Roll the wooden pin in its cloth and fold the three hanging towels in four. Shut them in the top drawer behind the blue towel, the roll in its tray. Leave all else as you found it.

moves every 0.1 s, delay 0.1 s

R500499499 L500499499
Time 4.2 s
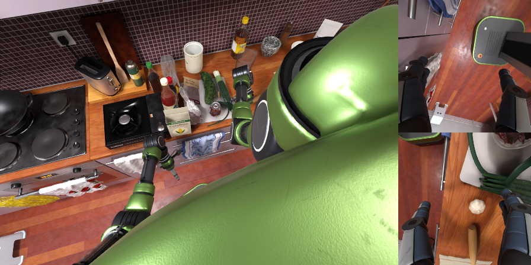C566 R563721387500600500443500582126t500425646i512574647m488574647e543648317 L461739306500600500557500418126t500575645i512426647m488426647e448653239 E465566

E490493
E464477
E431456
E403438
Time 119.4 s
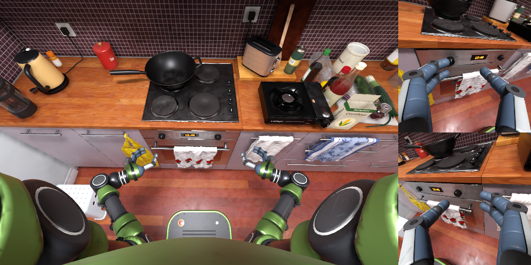C560 R563698338460532586592514537056t500463645i512536646m488536646e544654238 L440699338541531586591486461056t500537645i512464647m488464646e457654238 E500560

R500527499e500527500 L500527499e500527500
R500526499e500527500 L500526499e500527500
R500526499e500527500 L500526499e500527500
R500527499e500527500 L500527500e500527500
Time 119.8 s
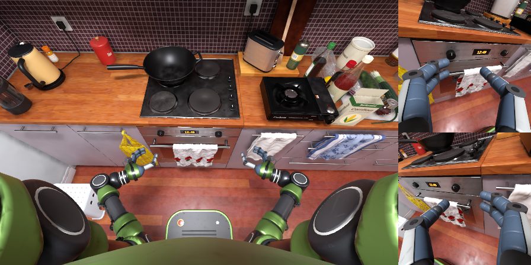C560 R563698337460532586592514537056t500463645i512536646m488536646e544654238 L439699338541531586591486461056t500537645i512464647m488464646e457654238 E500560

R500527499e500527500 L500527500e500527500
R500526499e500527500 L500526500e500527500
R500525500e500527500 L500525499e500527500
R500526500e500527500 L500527499e500527500
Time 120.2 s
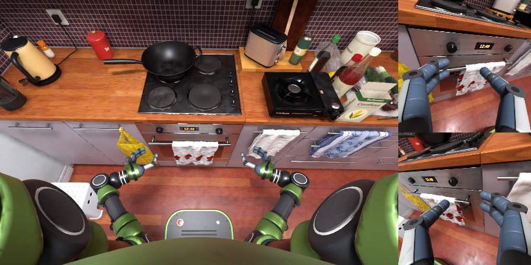C560 R563698337460532586592514537056t500463645i512536646m488536646e544654238 L439699338541531586591486461056t500537645i512464647m488464646e457654238 E500560

R500526500e500527500 L500527499e500527500
R500527499e500527500 L500528499e500527500
R500527499e500527500 L500526499e500527500
R500527499e500527500 L500527499e500527500
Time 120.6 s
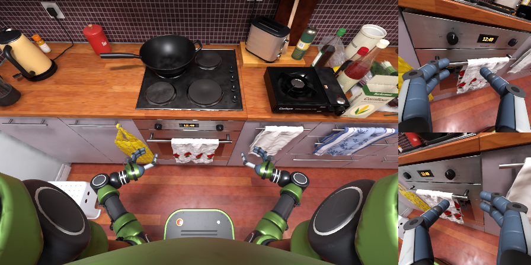C560 R563698338460532586592514537056t500463645i512536646m488536646e544654238 L440699338541531586591486461056t500537645i512464647m488464646e457654238 E500560

R500526499e500527500 L500525499e500527500
R500526499e500527500 L500526499e500527500
R500526499e500527500 L500526500e500527500
R500526499e500527500 L500527500e500527500
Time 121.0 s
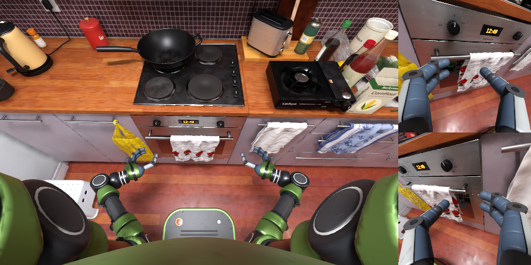C560 R563698337460532586592514537056t500463645i512536646m488536646e544656238 L440699338541531586591486461056t500537645i512464647m488464646e457655238 E500560

R500526500e500527500 L500526500e500527500
R500527500e500527500 L500527499e500527500
R500527500e500527500 L500527499e500527500
R500527499e500527500 L500527499e500527500
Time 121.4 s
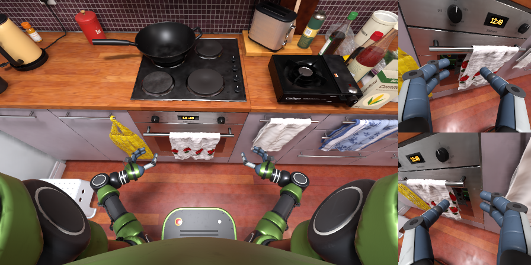C560 R563698338460532586592514537056t500463645i512536646m488536646e544654238 L440699338541531586591486461056t500537645i512464647m488464646e457654238 E500560

R500526499e500527500 L500525499e500527500
R500525499e500527500 L500525499e500527500
R500526499e500527500 L500526499e500527500
R500526500e500527500 L500527500e500527500
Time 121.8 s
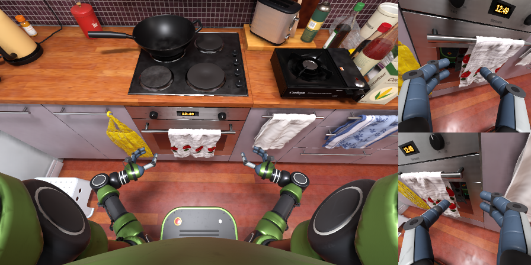C560 R563697337460532586592514537056t500463645i512536646m488536646e544654238 L440699338541531586591486461056t500537645i512464647m488464646e457654238 E500560

R500525500e500527500 L500525500e500527500
R500522500e499527499 L500521500e501527499
R500517499e499524499 L500517499e501524499
R500513499e499518499 L500513499e501518499
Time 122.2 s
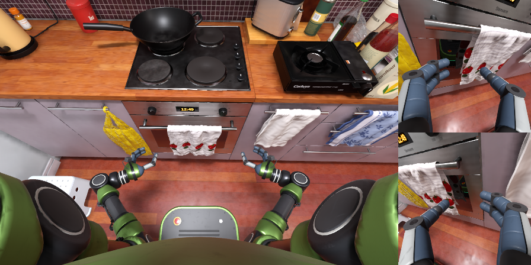C560 R563697338460532586592514537056t500463645i512536646m488536646e544654238 L440698338541531586591486461056t500537645i512464647m488464646e457654238 E500560

R500509499e500511500 L500509499e500511500
hold
hold
hold
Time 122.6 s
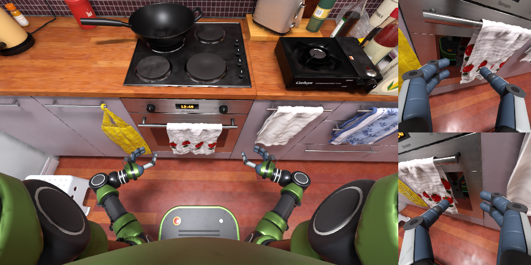C560 R563696337460532586592514537056t500463645i512536646m488536646e544655238 L440697338541531586591486461056t500537645i512464647m488464646e457655238 E500560

hold
R500501500 L500501500
R500504500e500504500 L500504500e500504500
R500509499e500509500 L500509500e500509500
R500515499e500516500 L500515499e500516500
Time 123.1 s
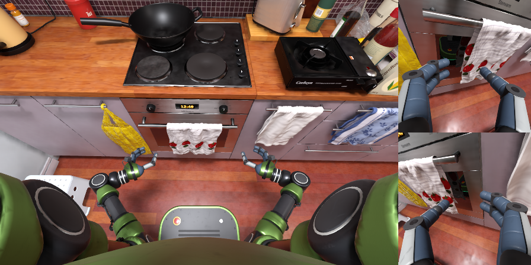C560 R563696338460532586592514537056t500463645i512536646m488536646e544655238 L440697338541531586591486461056t500537645i512464647m488464646e457655238 E500560

R500520499e500521500 L500520499e500521500
R500526500e500525500 L500526499e500525500
R500530500e501527501 L500531500e499527501
R500532500e501527501 L500532500e499528501
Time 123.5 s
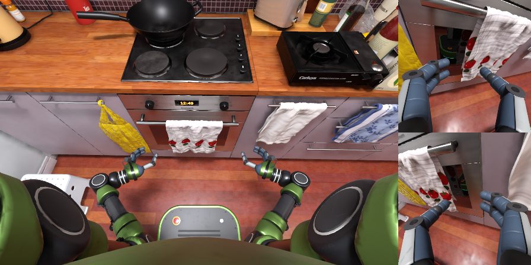C560 R563696338460532586592514537056t500463645i512536646m488536646e544654238 L440697338541531586591486461056t500537645i512464647m488464646e457654238 E500560

R500530499e501527501 L500530500e499527501
R500528499e500526500 L500527499e500527500
R500526499e500526500 L500526499e500526500
R500527500e500526500 L500527499e500526500
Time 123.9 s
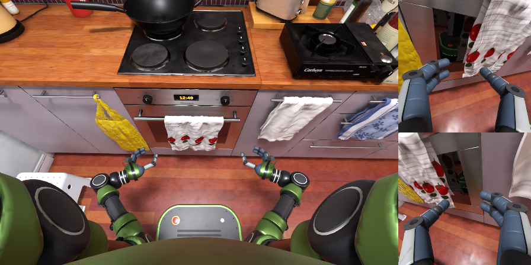C560 R563698337460532586592514537056t500463645i512536646m488536646e544656238 L440699338541531586591487461056t500537645i512464647m488464646e457655238 E500560

R500526500e500526500 L500526500e500526500
R500525500e500526500 L500525500e500526500
R500525499e500526500 L500525500e500526500
R500525499e500526500 L500525499e500526500
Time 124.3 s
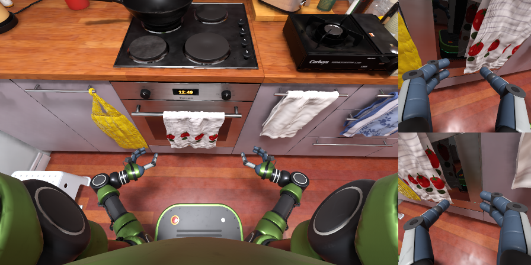C560 R563698338460532586592514537056t500463645i512536646m488536646e544654238 L440699338541531586591486461056t500537645i512464647m488464646e457654238 E500560

R500525499e500526500 L500525499e500526500
R500526500e500526500 L500526499e500526500
R500525500e500526500 L500525500e500526500
R500526500e500526500 L500526500e500526500
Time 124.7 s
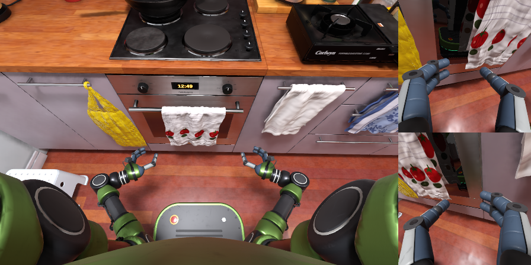C560 R563698337460532586592514537056t500463645i512536646m488536646e544654238 L440699338541531586591486461056t500537645i512464647m488464646e457654238 E500560

R500524499e500526500 L500525500e500526500
R500525499e500526500 L500525499e500526500
R500525499e500526500 L500525499e500526500
R500526500e500526500 L500526499e500526500
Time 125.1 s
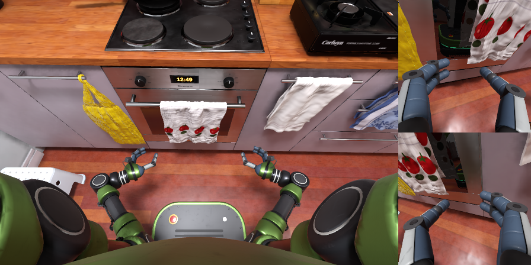C560 R563698337460532586592514537056t500463645i512536646m488536646e544654238 L440699338541531586591486461056t500537645i512464647m488464646e457654238 E500560

R500526500e500526500 L500526500e500526500
R500525500e500526500 L500526500e500526500
R500526500e500526500 L500526500e500526500
R500525500e500526500 L500526500e500526500
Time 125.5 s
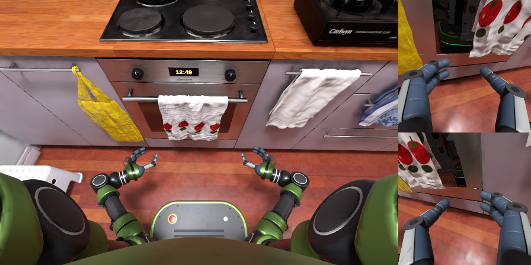C560 R563698338460532586592514537056t500463645i512536646m488536646e544654238 L440699338541531586591486461056t500537645i512464647m488464646e457654238 E500560

R500524500e499526499 L500523500e501526499
R500519499e498526499 L500519499e502526498
R500514499e498520498 L500513499e502520498
L500508499
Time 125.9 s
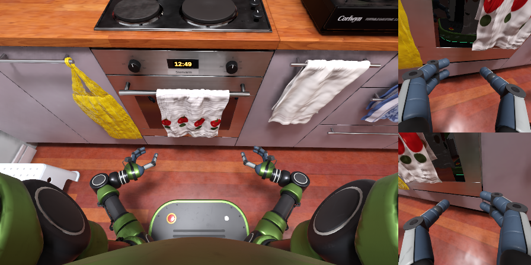C560 R563696337460532586592514537056t500463645i512536646m488536646e544654238 L440698338541531586591486461056t500537645i512464647m488464646e457654238 E500560

L500503500
hold
hold
hold
R494501502502499500500 L503500502502502500500
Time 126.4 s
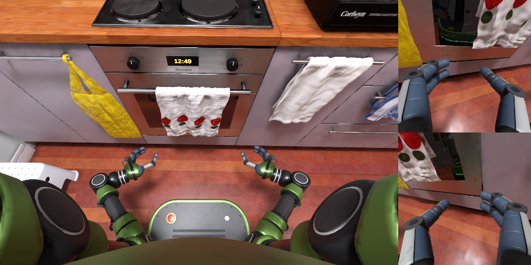C560 R563696337460532586592514537056t500463645i512536646m488536646e544655238 L440697338541531586591486461056t500537645i512464647m488464646e457655238 E500560

R487501505504497501500 L506500505504503499500
R478502508507495501500 L511501509507506499500
R471502511509493501500 L515501511509507499500
R466503513511492501500 L518501513510509499500
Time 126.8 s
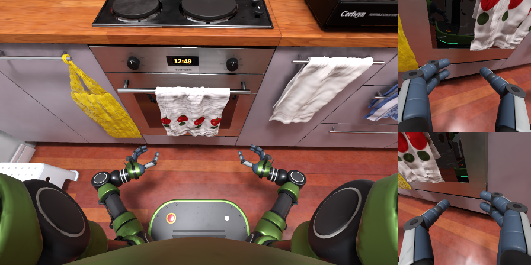C560 R559696339457527586590513541056t500463645i512536646m488536646e545656238 L442697340545526585589488457056t500537645i512464647m488464646e456656239 E500560

R464503514511491502500 L519501514511509498500
R464503514511491502500 L519501514511509498500
R464502513511491502500 L518501515511509498500
R464502513511492502500 L518501515511509499500
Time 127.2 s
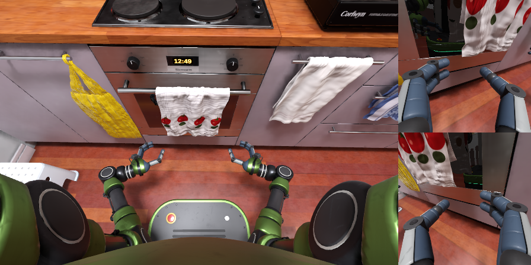C560 R546697344448515584585508552056t500463645i512536646m488536646e549656239 L449697345554515583584492447056t500537645i512464647m488464646e451656243 E500560

R465503514511492502500 L518501515510509499500
R467503516511492501500 L516501516510509499500
R470502518510492501500 L515501517509508499500
R477501519 L512501518506506499500
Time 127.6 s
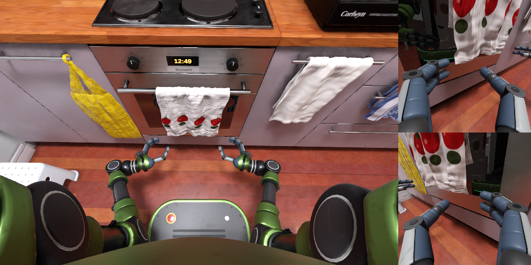C560 R535698350440504580580502560056t500463645i512536646m488536646e553657243 L455698350563504578578498437056t500537645i512464647m488464646e445657250 E500560

R483500518 L511500518
R489500518 L508499519
R492499519 L506499519
R493500519 L505499519
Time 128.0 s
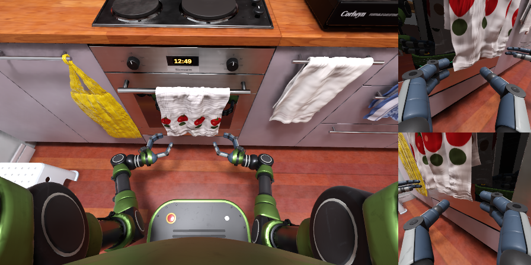C560 R529698356437500578578500563056t500463645i512536646m488536646e556657250 L458697356566500575575500434056t500537645i512464647m488464646e442657257 E500560

R494499519 L505499519
R495500516 L504500516
R496499513 L503500512
L502500507501500500500
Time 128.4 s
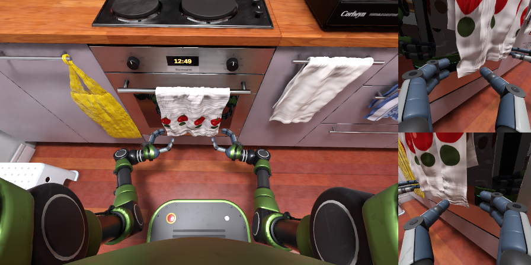C560 R527698362437500578578500563056t500463645i512536646m488536646e557657256 L460698362566500575575500434056t500537645i512464647m488464646e440656262 E500560

R499499503
L500499501
hold
hold
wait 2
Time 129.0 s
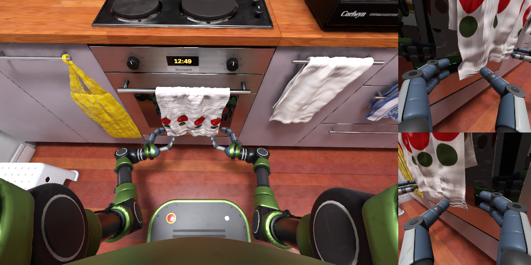C560 R526698363437500578578500563056t500463645i512536646m488536646e557656257 L460698364566500575575500434056t500537645i512464647m488464646e440656263 E500560

L499499500
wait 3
R497499500 L503500501
R494498501 L506500501
R492498501 L509500502
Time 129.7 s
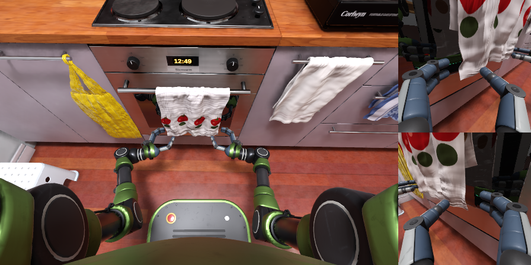C560 R526698363437500578578500563056t500463645i512536646m488536646e557656257 L460698364566500575575500434056t500537645i512464647m488464646e439656264 E500560

R491497501501500500500 L509500502
R491497501 L509500502
R492497501 L509500501499500500500
R494498500
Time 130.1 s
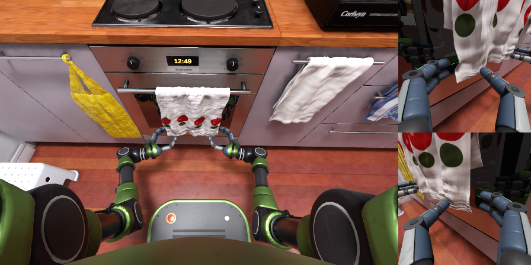C560 R523697364437500578578500563056t500463645i512536646m488536646e557657257 L463698365566500575575500434056t500537645i512464647m488464646e440656264 E500560

L503500500
hold
hold
hold
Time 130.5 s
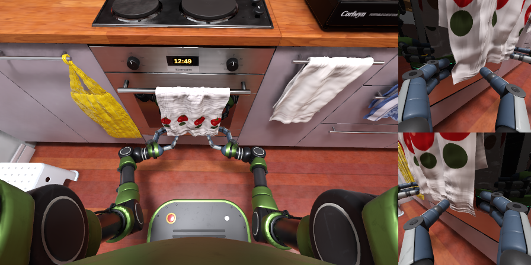C560 R522697364437500578578500563056t500463645i512536646m488536646e557657257 L465698365566501576576500434056t500537645i512464647m488464646e440656263 E500560

Rt500505500i500495500m500495500 Lt500495500i500505500m500505500
hold
Rt500505500i500495500m500495500 Lt500495500i500505500
Rt500505500i500495500m500495500 Lt500495500i500505500m500505500
Rt500505500i500495500m500495500 Lt500495500i500505500
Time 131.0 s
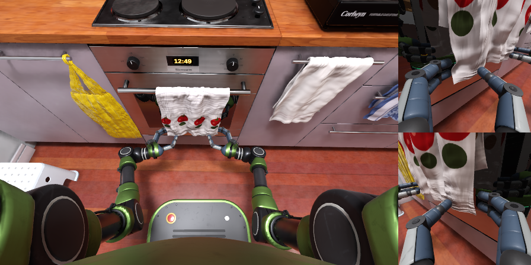C560 R522697364437500578578500563047t500468645i512531646m488531647e557657257 L465698365566501575575500434046t500532645i512469647m488468646e440656263 E500560

Rt500504500i500495500m500495500 Lt500495500i500505500m500504500
Rt500504500i500495500m500495500 Lt500495500i500505500m500504500
Rt500504500i500495500m500495500 Lt500495500i500505500m500504500
Rt500504500i500495500m500495500 Lt500495500i500505500m500504500
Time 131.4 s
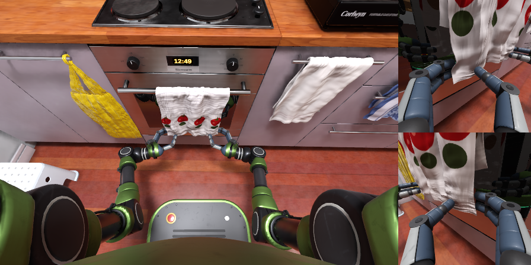C560 R522697364437500578578500563034t500474645i512525646m488525647e557657257 L465698365566501575575500434033t500525645i512476647m488474646e440656263 E500560

Rt500504500i500496500m500495500 Lt500495500i500505500m500504500
Rt500504500i500496500m500495500 Lt500495500i500505500m500504500
Rt500504500i500496500m500495500 Lt500495500i500505500m500504500
Rt500504500i500496500m500495500 Lt500495500i500505500m500504500
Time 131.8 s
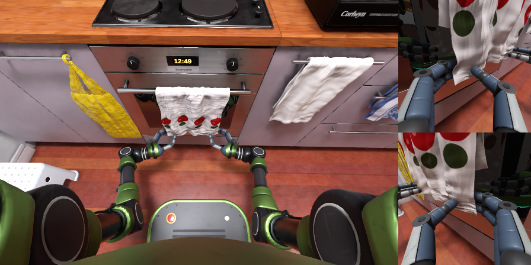C560 R522697364437500578578500563025t500478645i512520646m488520647e557657257 L465698365566501575575500434023t500520645i512481647m488478646e440656263 E500560

Rt500504500i500496500m500495500 Lt500495500i500505500m500504500
Rt500504500i500496500m500495500 Lt500495500i500505500m500504500
Rt500504500i500496500m500495500 Lt500495500i500505500m500504500
Rt500504500i500496500m500495500 Lt500495500i500505500m500504500
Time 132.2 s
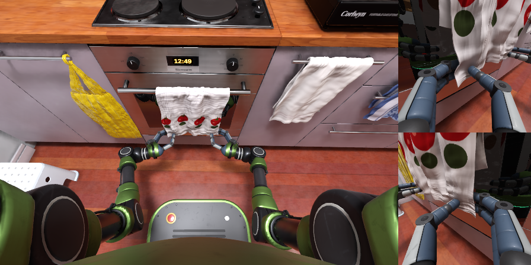C560 R522697364437500578578500563015t500483645i512516646m488514647e557657257 L465698365566501575575500434012t500514645i512487647m488483646e440656263 E500560

Rt500504500i500496500m500495500 Lt500495500i500505500m500504500
Rt500504500i500495500m500495500 Lt500495500i500506500m500504500
Rt500504500i500495500m500495500 Lt500495500i500506500m500504500
Rt500504500i500495500m500495500 Lt500495500i500506499m500504500
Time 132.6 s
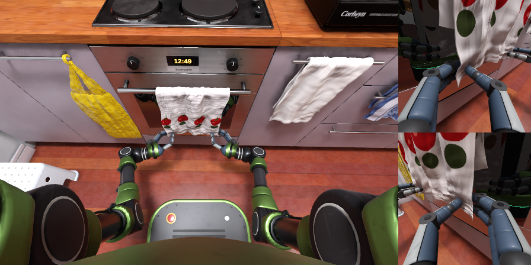C560 R522697364437500578578500563004t500488645i512511646m488508647e557657257 L465698365566501575575500434001t500508645i512493647m488487646e440656263 E500560

Rt500504500i500495500m500495500 Lt500495500i500506499m500504500
Rt500504500i500495500m500495500 Lt500495499i500506499m500504500
Rt500504500i500495500m500495500 Lt500495499m500505500
Rt500505500i500495500 Lt500498499i500503498m500505500
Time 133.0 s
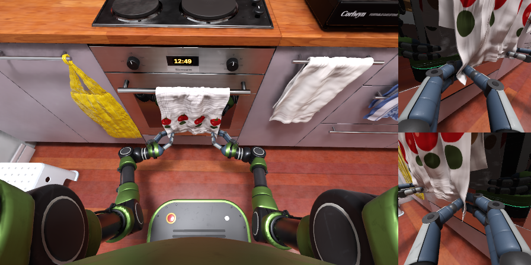C560 R522697364437500578578500563000t500491646i512505647m488504648e557657257 L465698365566501575575500434000t500506647i512494648m488492647e440656263 E500560

Rt500506500i500495500 Li500503498m500505500
Rt500508496i500494497m500492496 Lm500506500
Rt500518490i500485492m500485492 Lt500497499m500504500
Rt500526484i500478488m500478488 Lt500487494i500510496m500508496
Rt500528483i500477487m500477487 Lt500478488i500518491m500515491
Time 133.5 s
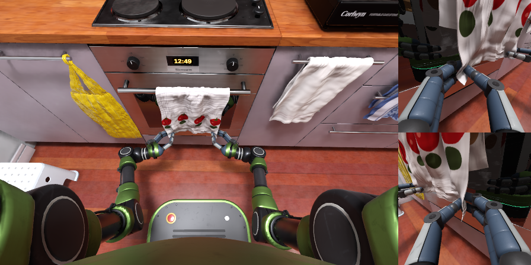C560 R522697364437500578578500563000t500493646i512504647m488503648e557657257 L465698365566501575575500434000t500506647i512495648m488495648e440656263 E500560

Lt500472482i500523487m500521487
Rt500526484
Lm500520489
Li500522488
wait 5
R501496494497500500500 L501496494497500500500
R502493488493500500500 L501492488494500500500
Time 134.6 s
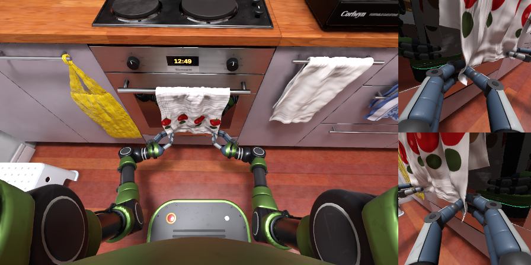C560 R522697364437500578578500563000t500495645i512502647m488502647e557657256 L465698365566501575575500434000t500504646i512496647m488496647e441656263 E500560

R503487479488501500500 L501486479488499500500
R504484473484501500500 L501482473484498500500
R504481469481502500500 L501479469482498500500
R504479469480502500500 L502477469481498500500
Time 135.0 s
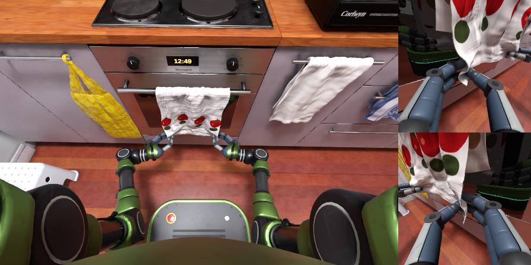C560 R523694358438509578578507562000t500495645i512502647m488502647e555657248 L465695359565510575576492435000t500504646i512496647m488496647e443657254 E500560

R504477470480502500500 L502475471481499500500
R505476473480501500500 L502474473481499500500
R505474477480501500500 L502473477480499500500
R505473481480500500500 L502472480480499500500
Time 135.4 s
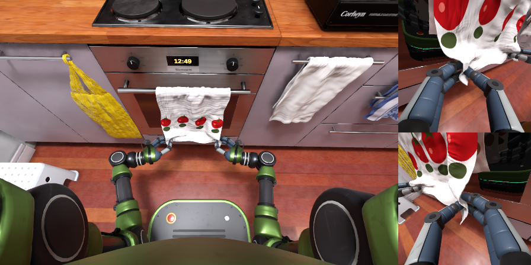C560 R524687349439527575580521557000t500495645i512502647m488502647e552656235 L465687350563527572577479440000t500504645i512496647m488496646e449656242 E500560

R505471484480500500500 L503471484480499500500
R504470487480500501500 L503470487480500500500
R504469490480500500500 L503469490480500500500
R505468492480500500500 L502467492480500500500
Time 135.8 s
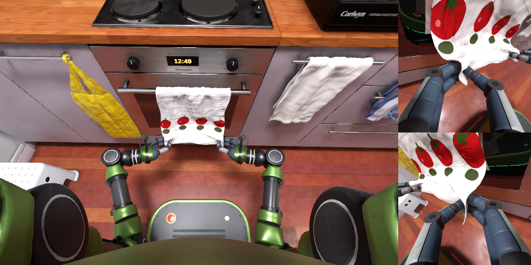C560 R526678343440544566580534550000t500495645i512502647m488502647e550655232 L466678344562544565578466448000t500504645i512496647m488496646e451656237 E500560

R505467493480500500500 L502466493480500500500
R505466493480501500500 L503466493480500500500
R505466493480501500500 L503466493480500500500
R505466494479500500500 L503466493479500500500
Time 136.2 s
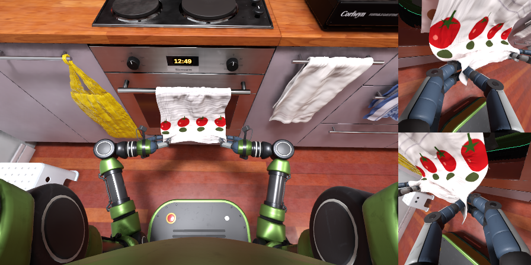C560 R527666340440560553580546539000t500495645i512502647m488502647e552656236 L467666341562560551578454458000t500504645i512496647m488496646e449656241 E500560

R505467493479500500500 L503467493479500501500
R505466494479500500500 L503467494480500501500
R506466493480500500500 L502467493480499501500
R505467494481500500500 L502467493480499500500
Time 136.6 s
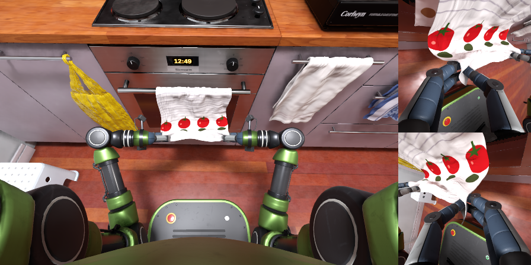C560 R529657338440570539580553528000t500495645i512502647m488502647e554657243 L468657338561570537579447469000t500504645i512495647m488497646e446657247 E500560

R505472494483500500500 L502471494483499500500
R504478495486500500500 L501478496487500500500
R503487497 L500486497492500500500
R502493498496500500500
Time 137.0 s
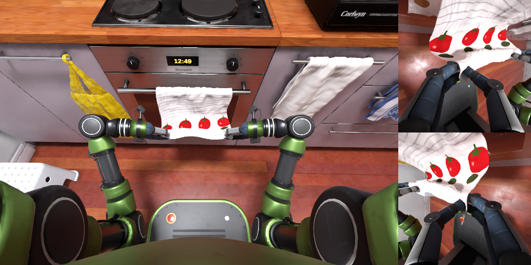C560 R530647335440576524580558517000t500495645i512502647m488502647e556657253 L469647336560576523580443481000t500504645i512495647m488497646e443657255 E500560

hold
hold
hold
hold
